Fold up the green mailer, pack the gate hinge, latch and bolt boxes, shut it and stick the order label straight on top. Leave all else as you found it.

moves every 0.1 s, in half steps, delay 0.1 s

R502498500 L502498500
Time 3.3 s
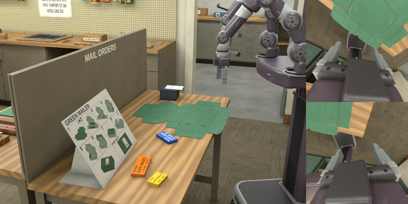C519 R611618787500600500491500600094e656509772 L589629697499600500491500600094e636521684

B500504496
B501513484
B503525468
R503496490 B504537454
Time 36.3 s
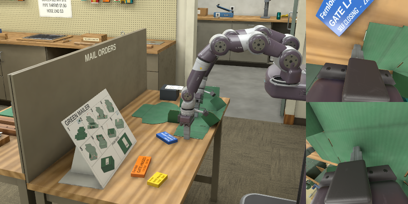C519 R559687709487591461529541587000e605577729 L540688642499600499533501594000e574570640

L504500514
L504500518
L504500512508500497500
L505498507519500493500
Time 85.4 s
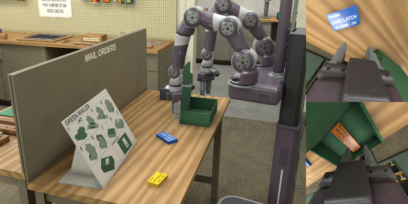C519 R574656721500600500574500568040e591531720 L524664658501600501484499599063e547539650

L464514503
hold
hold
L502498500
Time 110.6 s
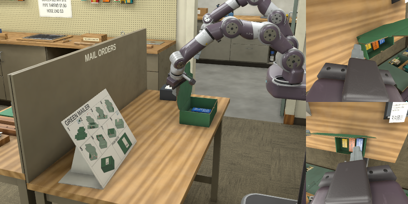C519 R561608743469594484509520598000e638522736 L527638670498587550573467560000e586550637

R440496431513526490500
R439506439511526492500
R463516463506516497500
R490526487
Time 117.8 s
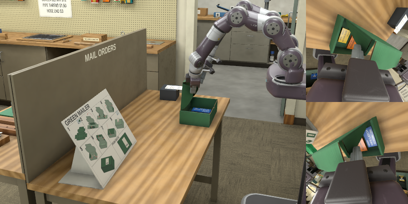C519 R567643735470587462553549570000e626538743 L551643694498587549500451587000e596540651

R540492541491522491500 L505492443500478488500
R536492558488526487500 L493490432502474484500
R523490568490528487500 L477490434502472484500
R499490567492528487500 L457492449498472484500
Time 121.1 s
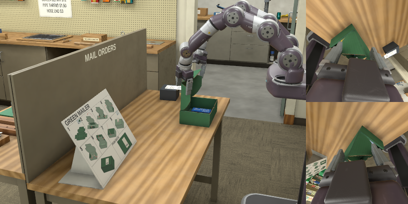C519 R560638746481596479588526540086e623538743 L539638689498596529453473584087e592540654

R501504462498498502500 L526502529502502502500
R501502464498498502500 L524502525502502502500
R503500477500498502500 L514500516
L507498505
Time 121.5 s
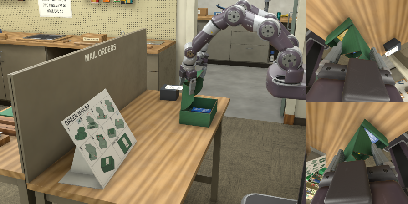C519 R560639738480595477587528541086e622537739 L544639695497595530455472585087e595539657

hold
hold
R513502492499496504500 L516502498504504501500
R526510484497492508500 L530508496507508505500
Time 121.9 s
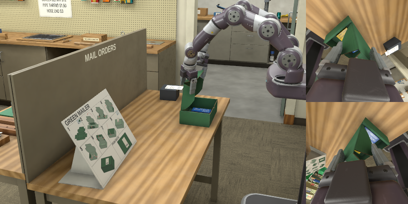C519 R560639737479595477586529541086e622537738 L544639696497595531456471585087e595539657

R534518481498488512500 L537516493509512509500
R538524481498486514500 L541524492511514511500
R540528479502480514500 L541526490508520511500
R540530479506474513500 L541526490504526514500
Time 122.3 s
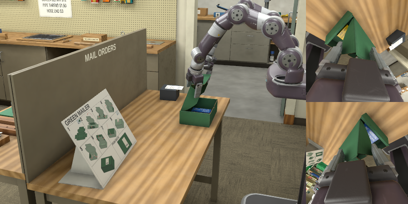C519 R567643733472592473579538549086e625535738 L553644695493592538467462586087e598537655

R536530483510470511500 L537526491502528514500
R532530486511468509500 L533528490500530514500
R528532484511468509500 L529530494498532514500
R524526485509470509500 L526530497498530514500
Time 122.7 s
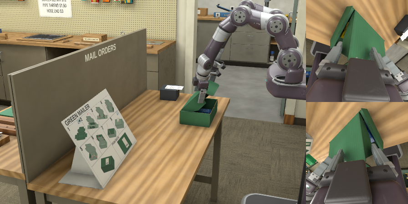C519 R574650730470592473562540567086e627537737 L560650693492591540491459591087e601539654

R527492492507480505500 L514518496499518508500
R532454500 L505506493
R546434494502496500500 L503500494
R556436482504496497500
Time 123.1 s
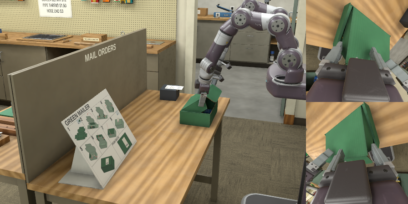C519 R581646729470592473552539576086e632535736 L562653692492591540503460592087e602542654

R549460477511490490500
R537486477516482486500
R528500480518478485500
R526502480520478485500
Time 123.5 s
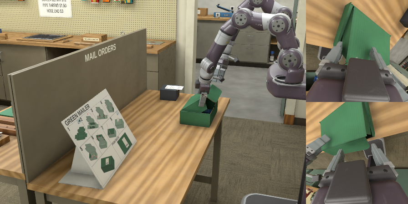C519 R591639725478595480546528584086e638525731 L562653692492591540503460592087e602542654

R528502482520478485500
R527506478518480485500
R520526467515484490500
R512544456511490492500
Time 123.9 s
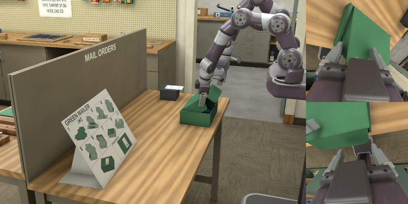C519 R596641720491599492534511593086e636523725 L562653692492591540503460592087e602542654

R506530469506494497500
R503508490
hold
hold
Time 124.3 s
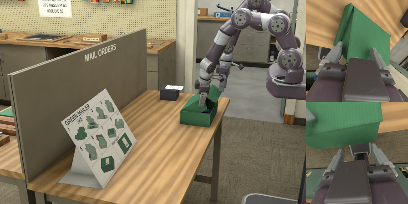C519 R597647715493600495531507595086e631526720 L562653692492591540503460592087e602542654

hold
hold
R502498500500500500460
R502498500500500500460
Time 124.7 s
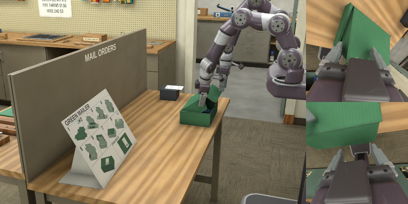C519 R597647715493600495531507595086e631526720 L562653692492591540503460592087e602542654

R502498500500500500460
R502498500500500500460
R502500500500500500460
R502500502500500500486
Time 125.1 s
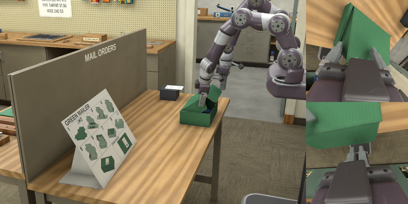C519 R597647715493600495531507595000e631526720 L562653692492591540503460592087e602542654

R500502502
R493516505500502500500
R481530511
R476536513500502500500
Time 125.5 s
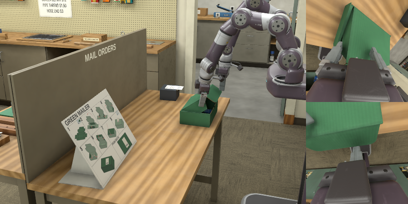C519 R595649716493600495532507595000e630528720 L562653692492591540503460592087e602542654

R475532511
R473526510
R473522510 L502502500498502502500
R489528506 L508510497494508503500
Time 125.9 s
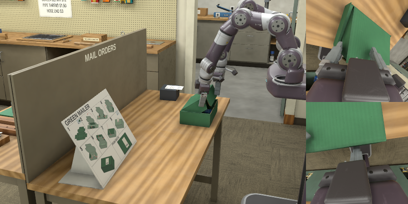C519 R589656718494600495532507594000e623535722 L562654692492591540503460592087e602542654

R504534499 L513520492488514504500
R514530496 L515522492484514504500
R514520496 L515516492484512502500
R514514496 L513514492484512502500
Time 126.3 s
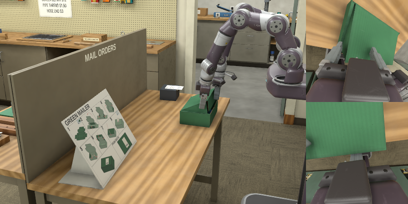C519 R590663718494600495532507594000e620541722 L564657691492594532512469594087e601543656

R516508496 L511514494484510502500
R531490504 L508510497490506501500
R550474515 L506504497494504501500
R553458533 L508506497484504500500
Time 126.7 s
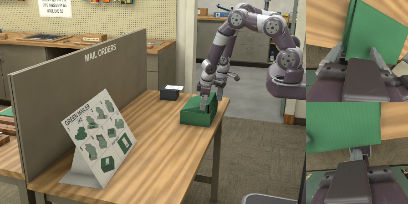C519 R595663718493600495532507594000e620541722 L565660690493597524518477596087e600543660

R549450552 L509510495472508502500
R549448562 L508514497468508504500
R546452560 L506514499468508504500
R531472536 L504516497474506505500
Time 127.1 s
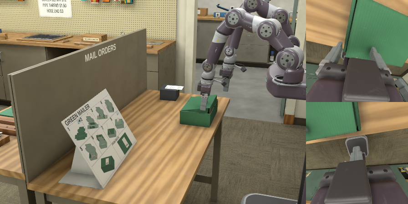C519 R605652730493600495532507594000e631530729 L567662689493600506523496597087e598543667

L501520496484504504500
L501522496
L501520496498500500500
R502498498500500500500
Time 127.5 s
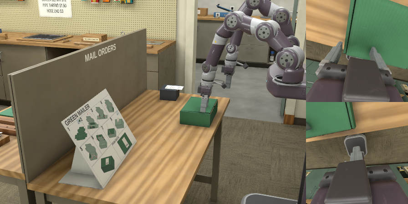C519 R608650733493600495532507594000e635527732 L567667689491600496525506597087e598547672

L502500498
L502484498
L503468494
L510454481
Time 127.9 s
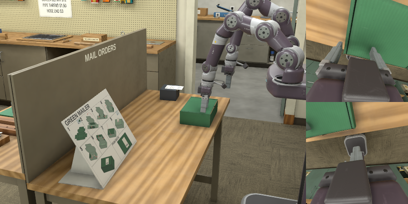C519 R608650733493600495532507594000e635527732 L567665689491600496525506597087e599547672

L518446467
L523442459
L516448453500500498500
L482470444501504494500
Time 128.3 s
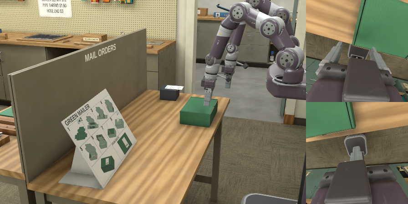C519 R608650733493600495532507594000e635527732 L571654681491599496525506597087e603536666

L447490434503508490500
L432500428504508487500
L435502434505508489500
L460500459503504494500
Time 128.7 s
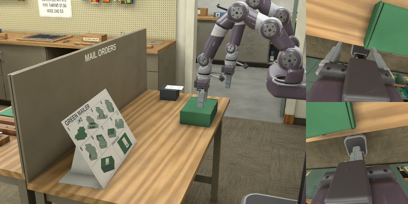C519 R607650733493600495532507594000e635527732 L559652667498600500531501595087e597535655

L490498485
hold
hold
hold
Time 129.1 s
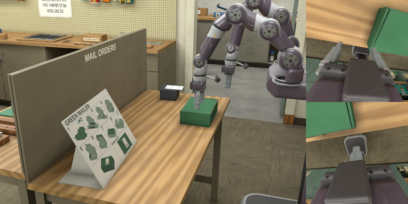C519 R608650733493600495532507594000e635527732 L556652664500600500532499595087e594537651

hold
R498500502500502502500
R486506514503508506500
R464514535508518511500
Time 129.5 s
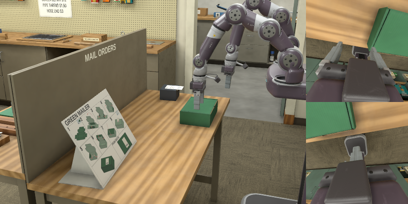C519 R607651733492600495534507594000e635527732 L556652663500600500532500595087e594537651

R439526561511530519500
R418534584514542530500
R401536602513552541500e478564535 Le498502500
R394534615509558551500e476574544 L502498500e496502501
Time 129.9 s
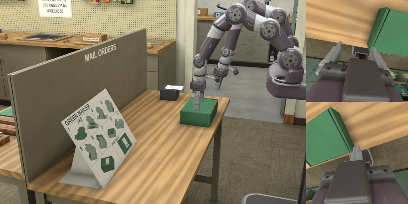C519 R591657748475597508556507583000e630535737 L556652664500600500532500595087e594537651

R393530619502562562500e480584549 Le496502501
R400522616495560571500
R416510608486554577500
R432500596476548580500
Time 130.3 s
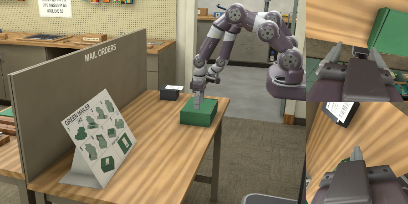C519 R568664774442577525576541551000e626552747 L556652664500600500532500595087e594537651

R451492575468540579500
R473486556464528575500
R489482538465518567500
R501482522467510557500
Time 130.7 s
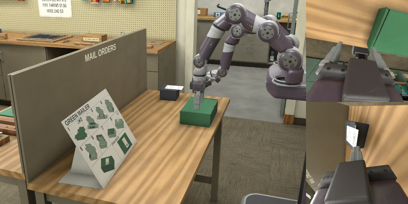C519 R558663789415544529549586515000e626570759 L556652664500600500532500595087e594537651

R508482511472504546500
R509486505478502533500
R506490499486500518500e564548463 Le496502501
R504494499
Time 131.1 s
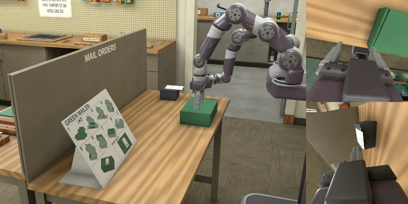C519 R558660792406523526522597495000e629580765 L556652664500600500532500595087e594537651

R507492495500500502500
hold
hold
R500500500
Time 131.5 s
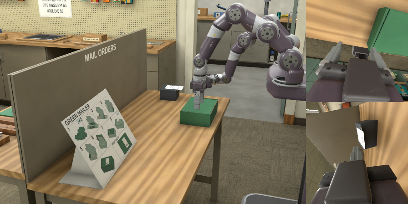C519 R559659791406521525520598495000e637584760 L556652664500600500532500595087e594537651

hold
R494510501500500502530
R476534503
R465544507500498502500
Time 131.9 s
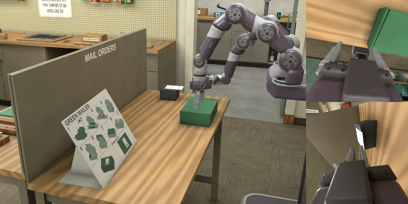C519 R557662792405520525520598495029e636586760 L556652664500600500532500595087e594537651

R463536509
R465522509
R469508506
R471500506
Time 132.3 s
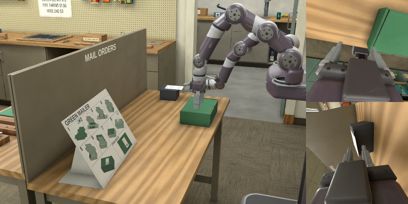C519 R548669794405520524519598495030e633597760 L556652664500600500532500595087e594537651

R471498508
R478498505
R492498501
hold
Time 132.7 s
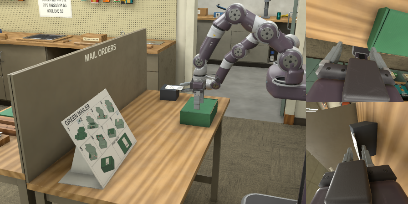C519 R543669795405520524519598495030e630600760 L556652664500600500532500595087e594536651

hold
hold
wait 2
R502496498
hold
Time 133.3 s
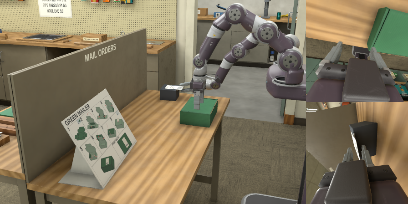C519 R543669795405520524519598495030e630600760 L556652664500600500532500595087e594537651

hold
hold
R502498500500500500496
hold
R502498498500500500496
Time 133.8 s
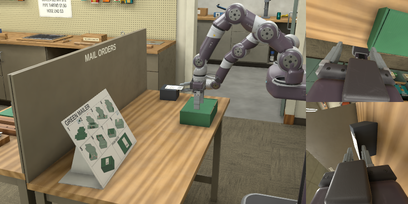C519 R543669795405520524519598495026e630600760 L556652664500600500532500595087e594537651

hold
R502498498500500500496
hold
R500496500500500500496
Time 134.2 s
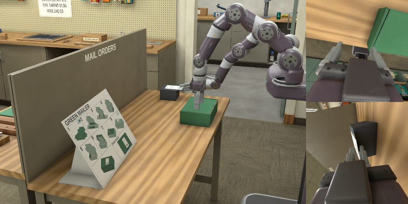C519 R543669795405520524519598495018e630600760 L556652664500600500532500595087e594537651

hold
R502498500500500500496
hold
R502498498500500500497
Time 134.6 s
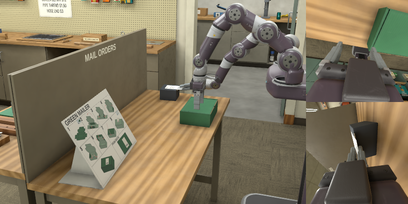C519 R543669795405520524520598495010e630600760 L556652664500600500532500595087e594537651

hold
R502496498500500500497
hold
hold
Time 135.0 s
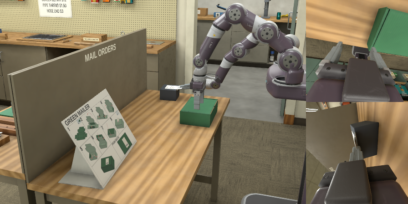C519 R543668795405520524519598495000e630599760 L556652664500600500532500595087e594536651

hold
R518498496
R533494492
R545482486
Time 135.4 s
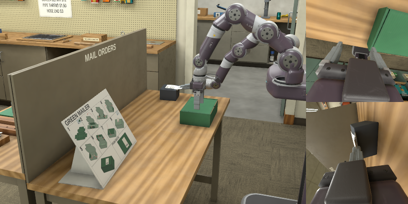C519 R544668795405520524519598495000e631599760 L556652664500600500532500595087e594537652

R550470485
R562462484
R564456481
R564450481
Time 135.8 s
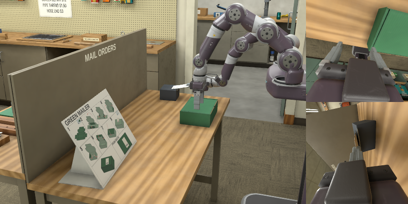C519 R555663792405521524520598494000e635589760 L556652664500600500532500595087e594536651

R561450476
R542464448
R521478416500502502500
R511484404
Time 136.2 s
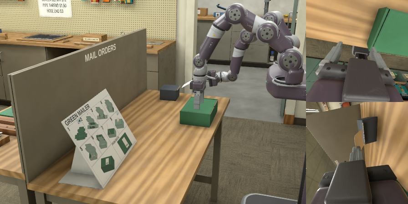C519 R568654785405521524520598494000e640576758 L556652664500600500532500595087e594537651

R509486400500502502500
R507486400
R509486402500502502500e476484428
R509486402e466484428 Le498500500
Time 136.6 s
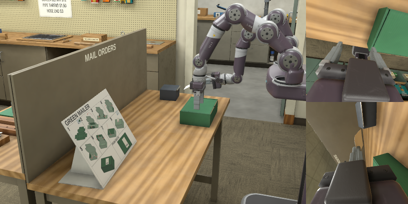C519 R570651764406521526520598494000e637572743 L556652664500600500532500595087e594537652

R509490402500502500500e473490421
R509494402500502500500e488496411
R511494402500502502500
R513502401500502500500
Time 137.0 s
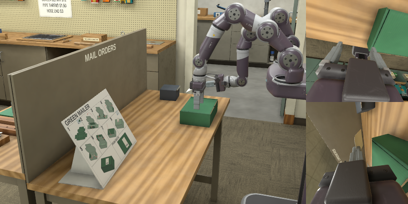C519 R572649742406520529519598494000e632569726 L556652664500600500532500595087e593536652

R511506404500502500500
R511510404500502500500
R512512412500502500500
R509508446
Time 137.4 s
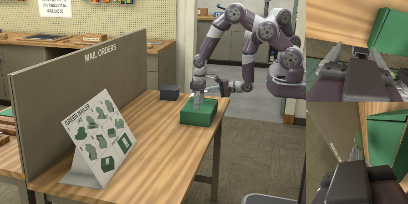C519 R575651721407520530519598493000e634570705 L556652663500600500532500595087e593536652

R504502483
hold
hold
hold
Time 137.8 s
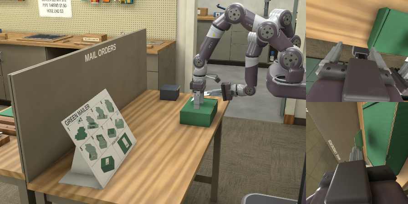C519 R576652714407520531519598494000e636572699 L556652663500600500532500595087e593536652

hold
R500518498 L500504544500500502460
R498540498 L498510591501500504460
R498542502 L498512607501500504461
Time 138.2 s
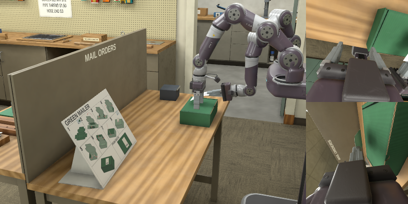C519 R576654713407520531519598494000e635574699 L556652667500600501532500595069e593537654

R500536502 L498512609501500506500
R504530499 L498512607503500506500
R506526497 L498512607503500506500
R504514497 L500514607503500506500
